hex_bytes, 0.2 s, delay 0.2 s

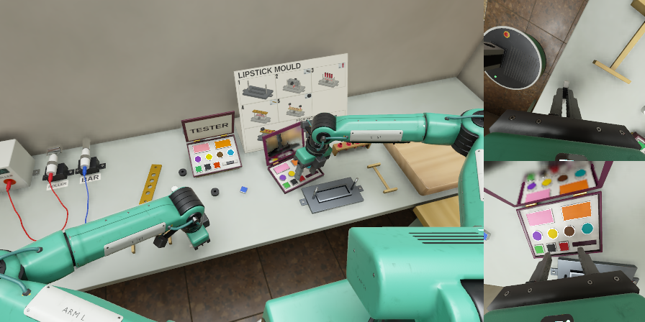R 213 837 586, -11 99 -6, 88 12 46, 53. L -135 844 349, 0 100 0, -54 0 84, 8. Base. Camera 886, 0 80 61, 100 0 0

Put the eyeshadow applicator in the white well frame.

5D18007747A880280100F5A58197BF8017FC818EE6800800800
